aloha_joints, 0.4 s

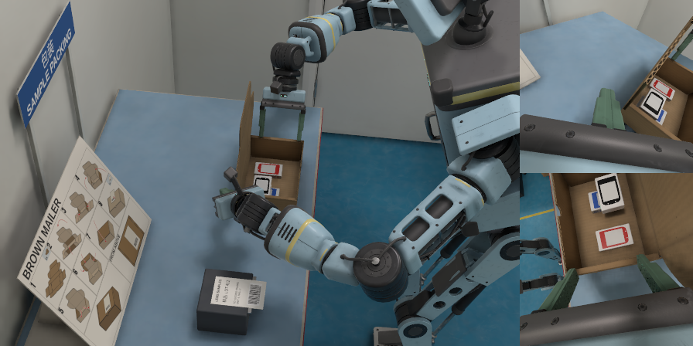R joints 74 51 -67 107 85 -64 -37, 461 -160 84, 5 51 -86, 100 -10 0, 90. L joints 76 41 -71 86 103 -32 -45, 596 101 114, 38 -78 -49, -90 -44 -1, 0. Torso joints 460. Base. Camera 529 1417 1435, -1 -72 -69, -100 -2 3
[1.329, 0.716, -1.233, 1.509, 1.801, -0.556, -0.782, 0.00, 1.290, 0.882, -1.178, 1.868, 1.484, -1.124, -0.639, 0.82, 0.460, 0.000, 0.000, 0.000]

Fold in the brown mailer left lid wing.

[1.351, 0.819, -1.351, 1.746, 1.588, -0.431, -0.504, 0.00, 1.279, 0.872, -1.196, 1.853, 1.452, -1.119, -0.639, 0.82, 0.459, 0.000, 0.000, 0.000]
